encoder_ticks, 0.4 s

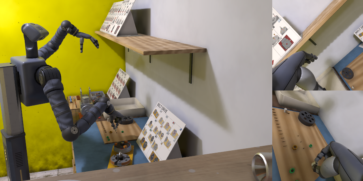R joints 0 34 -9 119 30 -73 10, 465 -253 889, 0 0 -100, 97 26 0, 0, tips 15 36 124, 16 59 125, 7 44 64, -10 41 57, -21 41 52. L joints 110 37 -60 113 80 -92 48, 470 72 1373, 25 -6 -97, -85 46 -24, 96, tips 15 12 123, 21 -106 124, 4 -106 125, -13 -107 122, -28 -104 102. Torso joints 770. Camera -460 -1789 1609, 56 79 -26, 81 -58 -1
2053,2440,1941,3407,2390,1221,2159,0,15,36,124,16,59,125,7,44,64,-10,41,57,-21,41,52,3302,2463,1368,3331,2959,1003,2593,96,15,12,123,21,-106,124,4,-106,125,-13,-107,122,-28,-104,102,770

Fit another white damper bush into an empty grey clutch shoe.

1877,2563,2169,3445,2593,1279,2063,0,16,46,121,18,50,122,7,45,63,-10,42,57,-21,42,50,3300,2465,1368,3333,2959,1003,2594,96,15,12,123,21,-106,124,4,-106,125,-13,-107,122,-28,-104,102,771
